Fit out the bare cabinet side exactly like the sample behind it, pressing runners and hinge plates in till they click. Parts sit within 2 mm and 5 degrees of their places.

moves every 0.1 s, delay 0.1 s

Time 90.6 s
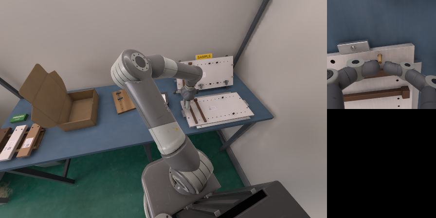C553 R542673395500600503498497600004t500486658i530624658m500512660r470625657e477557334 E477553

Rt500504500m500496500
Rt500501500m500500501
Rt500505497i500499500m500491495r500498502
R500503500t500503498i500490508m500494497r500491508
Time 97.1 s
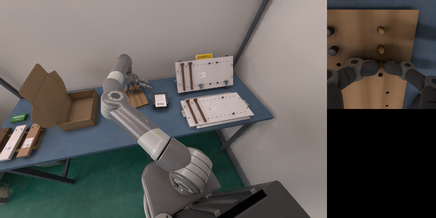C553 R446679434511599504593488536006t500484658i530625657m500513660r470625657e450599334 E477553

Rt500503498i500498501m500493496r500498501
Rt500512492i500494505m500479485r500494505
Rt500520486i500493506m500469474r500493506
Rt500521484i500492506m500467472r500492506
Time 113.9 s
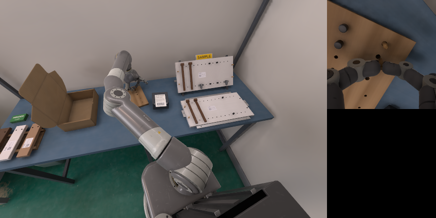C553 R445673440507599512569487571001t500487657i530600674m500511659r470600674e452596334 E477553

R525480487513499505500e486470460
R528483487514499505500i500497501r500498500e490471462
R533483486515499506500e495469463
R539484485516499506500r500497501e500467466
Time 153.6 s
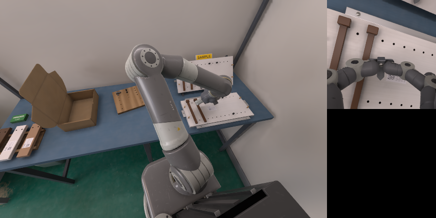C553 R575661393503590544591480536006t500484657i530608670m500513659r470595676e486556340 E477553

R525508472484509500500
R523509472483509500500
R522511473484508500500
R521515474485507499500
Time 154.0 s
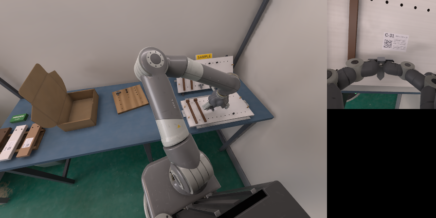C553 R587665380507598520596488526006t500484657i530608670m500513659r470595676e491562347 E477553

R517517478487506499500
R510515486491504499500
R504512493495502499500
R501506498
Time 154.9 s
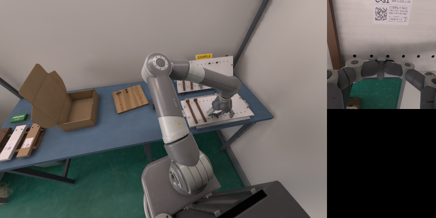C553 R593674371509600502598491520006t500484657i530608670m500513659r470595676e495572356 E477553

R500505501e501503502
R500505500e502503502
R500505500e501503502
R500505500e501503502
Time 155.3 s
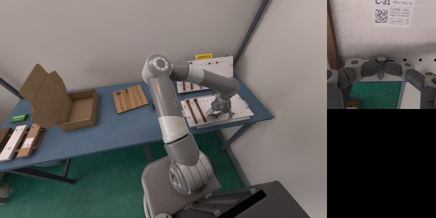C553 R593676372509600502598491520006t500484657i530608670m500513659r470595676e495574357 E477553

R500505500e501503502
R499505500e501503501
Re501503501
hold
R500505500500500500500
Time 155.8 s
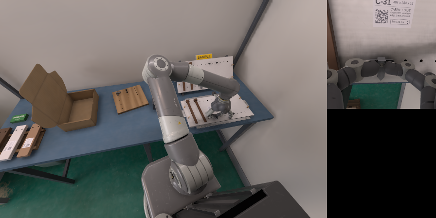C553 R593677372509600503598491520006t500484657i530608670m500514659r470595676e495574357 E477553

hold
R499506499t500516490m500475485
R499506498
R500506498
R501506499
R501506501
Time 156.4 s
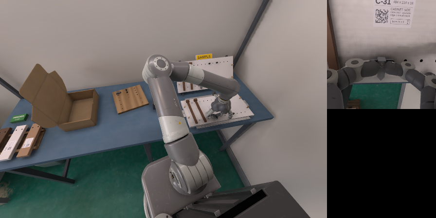C553 R593677372509600503598491520006t500484657i530608670m500514659r470595676e495574357 E477553

R501506502
R499506501
R498506500500500500500
R499506500
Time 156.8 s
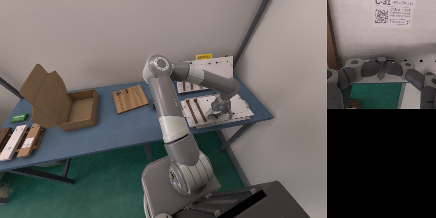C552 R593677372509600503598491520006t500484657i530608670m500514659r470595676e495574357 E477553

R500506500
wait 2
R500501500
R500496500
R500491500e497498498
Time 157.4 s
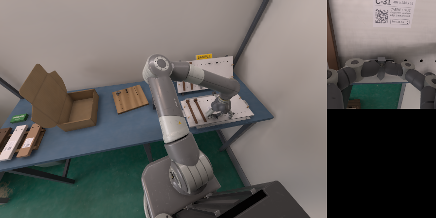C553 R593676372508600503598491520006t500484657i530608670m500513660r470595676e496573357 E477553

R500488499
R499493500
R500498500
hold
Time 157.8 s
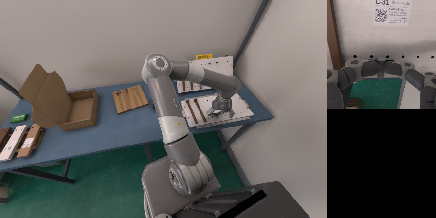C553 R593673372508600503598491520006t500484657i530608670m500513660r470595676e495572356 E477553

hold
R500502500
R500505500
R500506500
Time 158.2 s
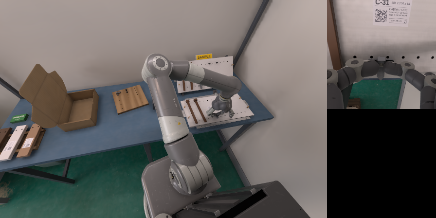C553 R593674372508600503598491520006t500484657i530608670m500513660r470595676e495572356 E477553

R500506500
R500506500
R499506500
R499505500
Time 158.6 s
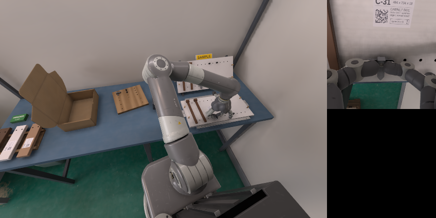C553 R593676372508600503598491520006t500484657i530608670m500513660r470595676e495574357 E477553

R499505500
R500505500
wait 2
R499505499499500500500
R499506498
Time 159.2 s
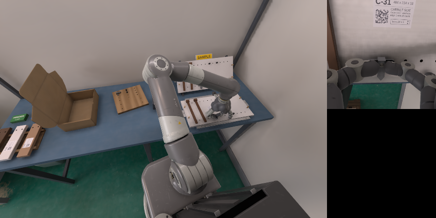C553 R593677372508600503598491520006t500484657i530608670m500514660r470595676e495574357 E477553

R500506499
R502506499
R501506501
hold
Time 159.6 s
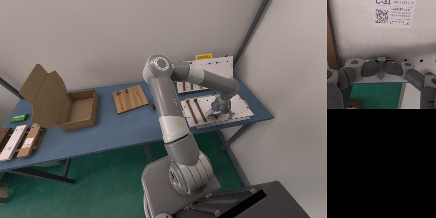C552 R593677372508600503598492520006t500484657i530608670m500514660r470595676e496574357 E477553

R499506501
R498506501
R499506500
R500506499
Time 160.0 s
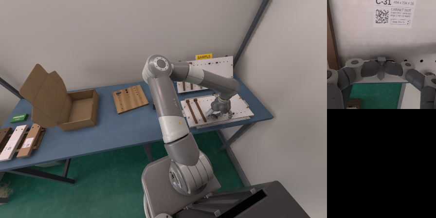C552 R593677372508600502598491520006t500484657i530608670m500514660r470595676e495574357 E477553

R500506500
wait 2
R500501500
R500495500
R500491500
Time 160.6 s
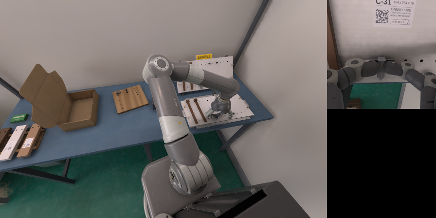C553 R593677372508600502598492520006t500484657i530608670m500513660r470595676e495574357 E477553

R500489499e497497497
R499493500
hold
R501499500
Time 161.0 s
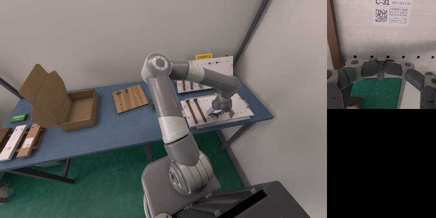C553 R593673372508600502598491520006t500484657i530608670m500513660r470595676e494572356 E477553

hold
R500501499
R500503499
R501505498
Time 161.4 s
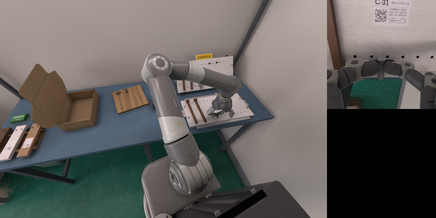C553 R593673372508600502598491520006t500484657i530608670m500513660r470595676e495572356 E477553

R501506499
R499506500
R499506500
R500506499
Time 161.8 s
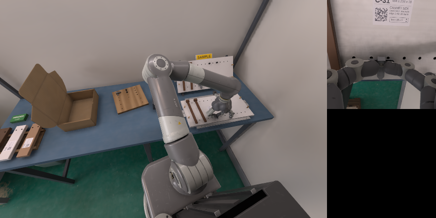C553 R593675371508600502598491520006t500484657i530608670m500513660r470595676e495573356 E477553

R500505500
R500504500
R500503500
hold
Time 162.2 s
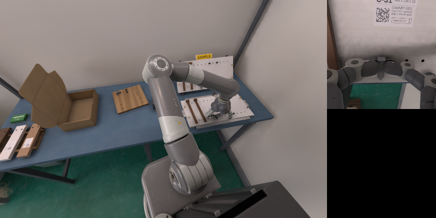C553 R593677371508600502598492520006t500484657i530608670m500513660r470595676e495574357 E477553

hold
R500500500
R500501500t500513492m500481489
Rt500504498m500493497
Rt500499500m500501500
Rt500498500m500502500
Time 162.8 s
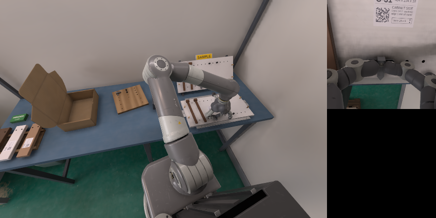C553 R593678371509600502598491520006t500484657i530608670m500513660r470595676e495575357 E477553

Rt500496500m500503500
Rt500496500m500503500
hold
hold
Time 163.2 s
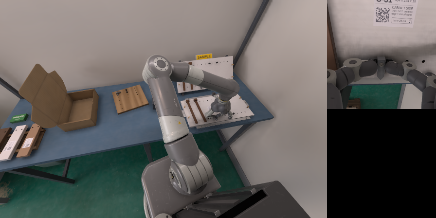C553 R593678371509600502598491520013t500481658i530608670m500517660r470595676e495575357 E477553

hold
R500500500500500501500
R501500500499500502500
R501501500499500503500
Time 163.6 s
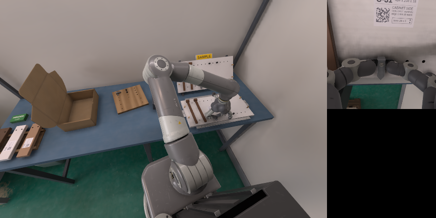C553 R593678371508600502598492520016t500479658i530608670m500518660r470595676e496574357 E477553

R501502500499500504500
R500505500
R500508500r500498501
R499511500
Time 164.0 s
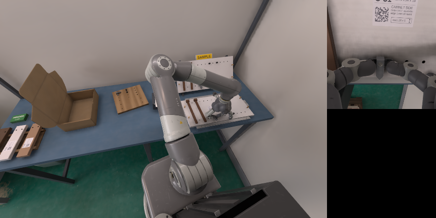C553 R593678372506600501598494520016t500479658i530608670m500518660r470598674e498574358 E477553

R500513500r500495503
R501515500r500494503
R500517500r500492504
Rr500490505
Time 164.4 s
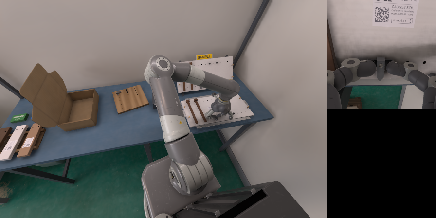C552 R594679372508600501598492520016t500479655i530608670m500518660r470601673e498575359 E477553

Rt500500502i500516487m500497499r500522486
Rt500503501i500513490m500492497r500517489
R501515500t500506500i500505496m500487495r500507496
R502512500t500509499i500493505m500482492r500495503
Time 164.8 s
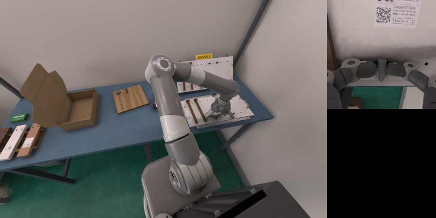C552 R593680372505600501598494520013t500480653i530619662m500516657r470616664e498575359 E477553

R501500500500500502500t500510499m500482492r500492505e503500501
R498487502502500501500t500506500i500496503m500489496r500494504
R489477510507499499500t500502498i500502498m500497497r500501500
R479472517513499498500t500498497i500505496m500502498r500505497
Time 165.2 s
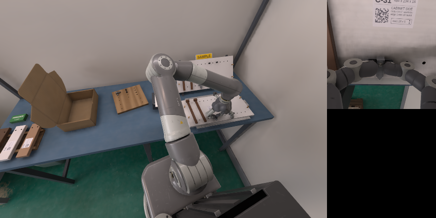C553 R592676372504600503598496520005t500483655i530613667m500512657r470610668e498573358 E477553

R474475522516499498500t500490501i500507495m500514503r500507495
R473481525518498498500t500481504i500507494m500522504r500508494e473483476
R472485525518498498500t500483504i500506495m500519504r500508493
R469486525518499498500t500488503m500513502r500506495
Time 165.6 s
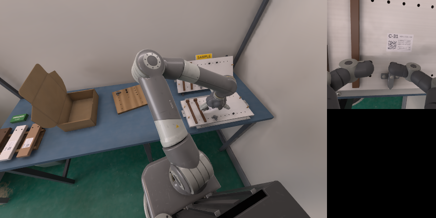C553 R581667383507596528597487520029t500473656i530620661m500525658r470619662e488564347 E477553

R465487527518499499500i500503497r500504496
R461489528516498499500t500497501m500503501
R457490527513498500500i500501499e467504475
R454491525511497502500r500501499e469507476
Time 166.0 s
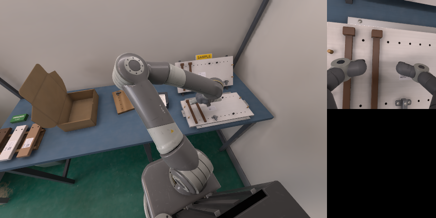C553 R565661396508586551596480518047t500464657i530624657m500534660r470623658e475561336 E477553

R453493523508497503500r500501499e472507477
R453495523506497503500e475506477
R452496522504497504500e479505478
R451497520503496504500
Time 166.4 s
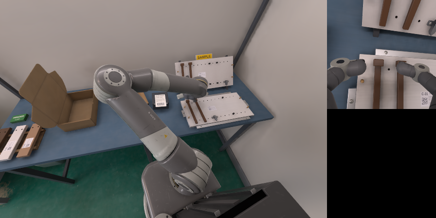C553 R544658406503580560596482520048t500464658i530624657m500534660r470624657e462564325 E477553

R451497519502496504500
R450498518501497505500
R450498517501497505500
R450498517501496504500
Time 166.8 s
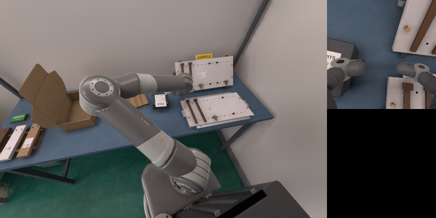C553 R522656415495579562596487524048t500464658i530624657m500534660r470624657e454567316 E477553

R450499516501496504500
R449501515501497504500
R449501515501497503500e487512486
R449501514501497503500e487513487
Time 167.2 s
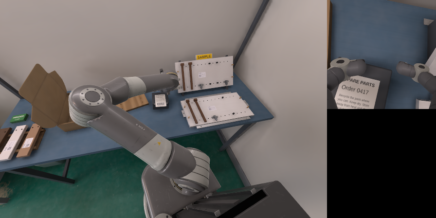C553 R499656422487577562595493529048t500464658i530624657m500534660r470624657e448570309 E477553

R449502513501497503500e489512488
R449503512501497503500e491511489
R448503511500497503500e491511490
R448503510499497502500e492512492
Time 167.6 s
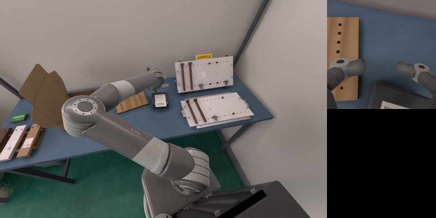C553 R476657428481576562594496533048t500464658i530624657m500534660r470624657e443575303 E477553

R449504509498497501500
R448505509497497500500
R447505507495498499500
R446506506493498498500e494515501
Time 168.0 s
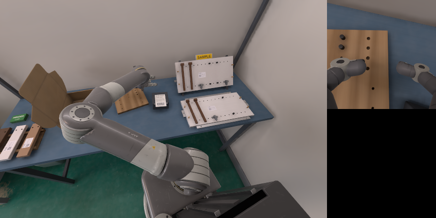C553 R453659432479579558593498537048t500464658i530624657m500534660r470624657e440580300 E477553

R446506504491498495500e495518508
R448508503488499493500e497520514
R452508501486499492500e501519522
R458509500486499492500e504520528
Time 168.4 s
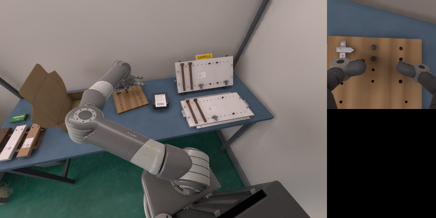C553 R429663433485589544592496539048t500464658i530624657m500534660r470624657e438588304 E477553

R463511499487500493500
R467513499488500493500
R473514499490499495500
R483515499494499497500
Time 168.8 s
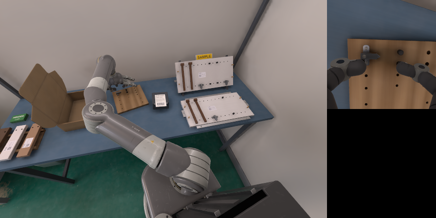C553 R414668432497597526592493539048t500464658i530624657m500534660r470624657e441597317 E477553

R491512499
R496505499499499501500
hold
R501499502
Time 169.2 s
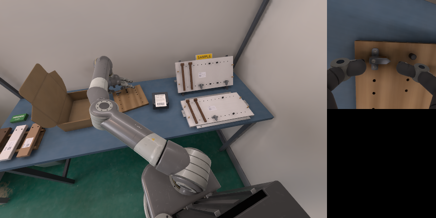C553 R410672432498598522591493540048t500464658i530624657m500534660r470624657e443601323 E477553

R500500501500500500500
hold
R500500499
R500501499
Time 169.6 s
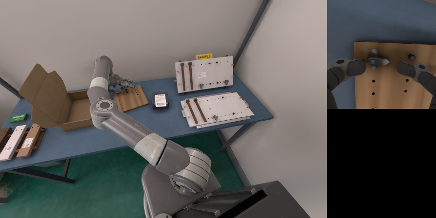C553 R410672432498598522591493540048t500464658i530624657m500534660r470624657e443601324 E477553

R499504499
R500509499
R500512499
R500512499
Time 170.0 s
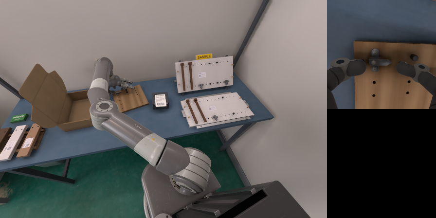C553 R410675432498598522591493540048t500464658i530624657m500534660r470624657e443602323 E477553

R500510500
R500507500
hold
hold
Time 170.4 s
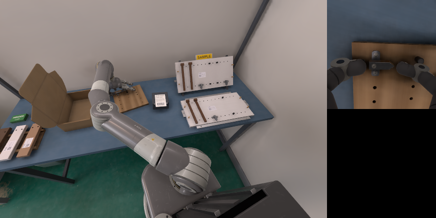C553 R410679431498598522591493540048t500464658i530624657m500534660r470624657e442604323 E477553

Rt500502500m500497500
Rt500504500m500495500
R501500500m500495500
Rt500504500m500495500
R500500500t500506500m500495500
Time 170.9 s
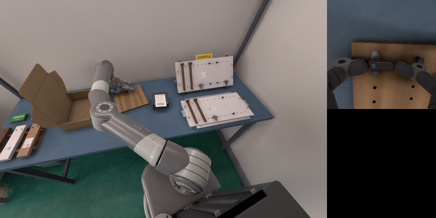C553 R410679432498598522591493540041t500466658i530624657m500530660r470624657e442604323 E477553

Rt500503500m500497499r500500501
Rt500508497i500495504m500486494r500496503
Rt500514493i500493506m500476487r500493506
Rt500517492i500492506m500472485r500493506
Rt500518492i500492506m500473486r500492506
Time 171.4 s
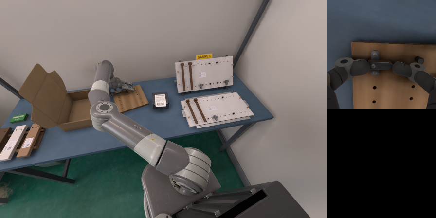C553 R410679432498598522591493540035t500469658i530621660m500527659r470621660e442604323 E477553

Rt500516493i500492506m500477489r500492506
Rt500514494i500492505m500480491r500492505
Rt500515493i500492505m500477489r500492505
Rt500518491i500492505m500473486r500492505
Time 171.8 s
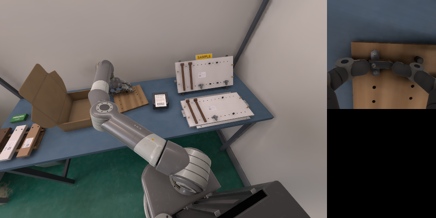C553 R410679432498598522591493540034t500470658i530611667m500527659r470612667e442604323 E477553

R500495500i500492505r500492505
R502488500501500501500i500492504r500492505
R511477500504502504500i500491504r500492505e494485483
R522467499508504506500t500515493i500492504m500476488r500491504e490477470
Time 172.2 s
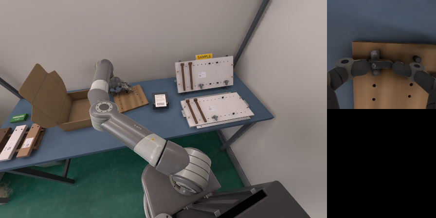C553 R410676431498597522591493540034t500470658i530601673m500527660r470604672e442602322 E477553

R530463498511505508500t500512495i500493503m500481492r500491504e490471463
R536465498512505510500t500509496m500486494r500493503e493470463
R541468498512506510500i500499501m500484493
R545471496512507510500t500511495i500501500m500482492r500499500
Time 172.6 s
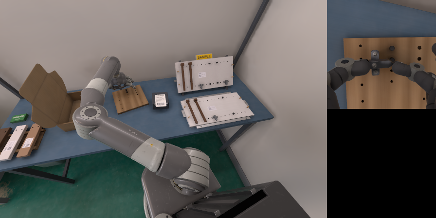C553 R422661431488592537594499534034t500470658i530592677m500527660r470594676e438591307 E477553

R548475494511508510500i500502499m500481491r500501500
R550479491509509508500t500512494m500480490e504479479
R552485490506510506500e504484484
R552489489504510505500t500514494m500478489e505485490
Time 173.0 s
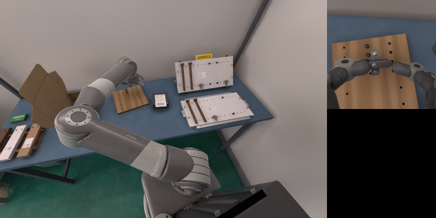C553 R443650429480582554597509523034t500470658i530594676m500527660r470594677e439578296 E477553

R552492488502510505500t500515493m500475487e506485494
R553494487500511504500t500516492e506487497
R552496486499511503500m500474486e506489499
R551498485499511503500t500517491m500473485
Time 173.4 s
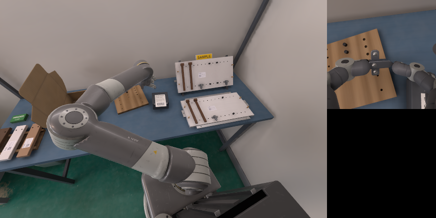C553 R466646424482578560598516508034t500470658i530594676m500527660r470594677e442571293 E477553

R552500485499512502500m500472485
R553502485498512501500
R552502485498511501500
R552502485498511501500
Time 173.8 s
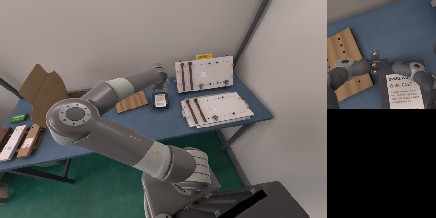C553 R490645417490578561598520491034t500470658i530594676m500527660r470594677e445567294 E477553

R552502485498512501500
R552503485498512501500e507496516
R552504485498512501500e507497518
R552503485498512501500e509496519
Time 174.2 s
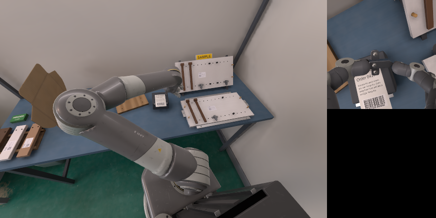C553 R513647410498580560594522474034t500470658i530594676m500527660r470594677e449563299 E477553

R552504484499512501500e511496521
R551504485499512501500e512497523
R552504485499512500500
R552505485499512500500
